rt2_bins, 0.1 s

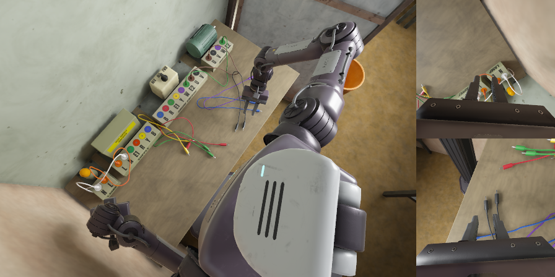R 219 -410 895, -20 46 -87, 92 39 0, 30. L 386 248 1050, 21 0 -98, 68 71 15, 24. Base. Camera 173 60 1939, 11 -23 -97, -80 -59 5

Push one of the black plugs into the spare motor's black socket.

0 127 130 127 128 128 128 186 128 128 128 128 128 128 200 128 128 128
